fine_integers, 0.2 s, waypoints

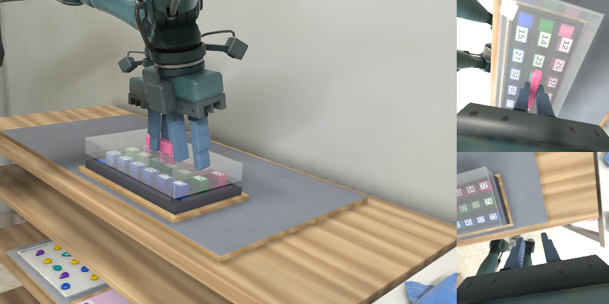R 375 -190 147, 19 5 -98, 26 -97 0, 34. L 430 53 93, 0 1 -100, 97 26 0, 15. Base. Camera 83 -792 358, 48 83 -29, 87 -49 6
37500,-18964,14661,-30773,-4007,-3077,3351,43017,5330,9309,-19132,-24842,-36,1462,0,0,0

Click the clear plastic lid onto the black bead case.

37501,-18952,14659,-30768,-4005,-3071,3351,43113,5358,8809,-19132,-24839,-39,0,3,2,0
